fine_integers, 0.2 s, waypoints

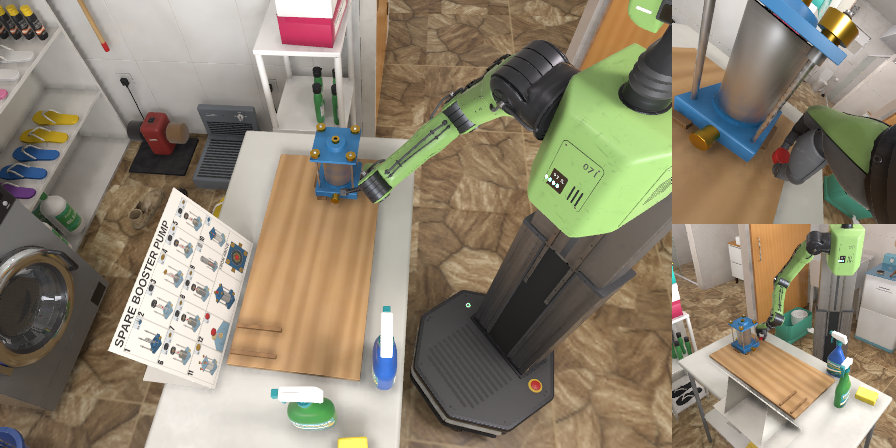R 186 -489 49, -7 -10 -99, -56 -82 12, 10, tips 15 29 124, 15 66 125, 7 43 66, -10 41 58. Base. Camera 647 214 1169, -23 -49 -84, -85 52 -7
18623,-48928,4943,28857,-8999,-487,1049,1498,2925,12398,1485,6605,12505,682,4344,6553,-974,4127,5754,0,0,0

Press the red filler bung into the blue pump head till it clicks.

18634,-49001,7108,29346,-7175,-363,0,1617,4411,11948,1682,5270,12153,680,4341,6385,-974,4217,5581,-1,0,3
